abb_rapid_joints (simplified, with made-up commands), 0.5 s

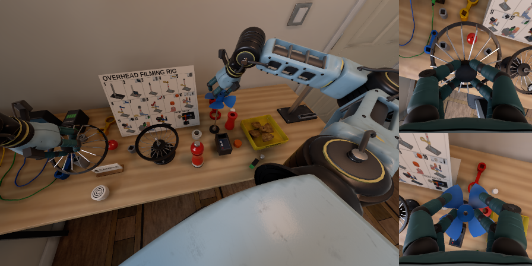R joints 86 87 -75 126 -104 80 -43, 466 -349 1044, 46 -6 -88, -12 -99 0, 46, tips 18 -31 131, 19 31 131, -19 22 134, -19 -22 134. L joints 86 57 -75 118 -105 89 -36, 497 196 1038, 37 -3 -93, -9 -100 0, 13, tips 20 14 129, 19 -15 130, -19 -16 130, -19 16 130. Torso joints 699. Base. Head -31 54. Camera 115 -39 1389, 50 -30 -81, -52 -85 0
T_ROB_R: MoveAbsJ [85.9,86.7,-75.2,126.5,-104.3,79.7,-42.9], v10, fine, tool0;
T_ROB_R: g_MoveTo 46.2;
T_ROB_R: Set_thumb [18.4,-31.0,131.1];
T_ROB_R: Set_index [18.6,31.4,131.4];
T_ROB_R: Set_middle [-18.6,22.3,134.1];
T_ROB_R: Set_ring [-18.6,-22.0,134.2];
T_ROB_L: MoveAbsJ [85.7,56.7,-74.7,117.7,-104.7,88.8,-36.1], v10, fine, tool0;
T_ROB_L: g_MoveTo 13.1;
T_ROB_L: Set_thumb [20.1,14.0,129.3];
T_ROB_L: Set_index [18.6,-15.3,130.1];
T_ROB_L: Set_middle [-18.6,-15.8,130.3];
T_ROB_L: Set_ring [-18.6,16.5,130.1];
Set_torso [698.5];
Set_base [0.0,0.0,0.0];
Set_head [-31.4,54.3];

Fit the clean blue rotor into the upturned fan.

T_ROB_R: MoveAbsJ [96.0,66.5,-85.4,129.7,-105.0,80.7,-32.9], v300, fine, tool0;
T_ROB_R: g_MoveTo 45.9;
T_ROB_R: Set_thumb [18.4,-31.6,131.0];
T_ROB_R: Set_middle [-18.6,10.1,131.2];
T_ROB_R: Set_ring [-18.6,-9.8,131.2];
T_ROB_L: MoveAbsJ [86.6,56.9,-75.3,117.8,-104.3,88.7,-36.0], v10, fine, tool0;
T_ROB_L: g_MoveTo 0.0;
T_ROB_L: Set_thumb [18.1,-7.4,118.8];
T_ROB_L: Set_index [18.6,18.5,109.1];
T_ROB_L: Set_middle [-18.6,19.1,108.4];
T_ROB_L: Set_ring [-18.6,-18.4,109.2];
Set_torso [696.6];
Set_base [0.0,-0.2,0.0];
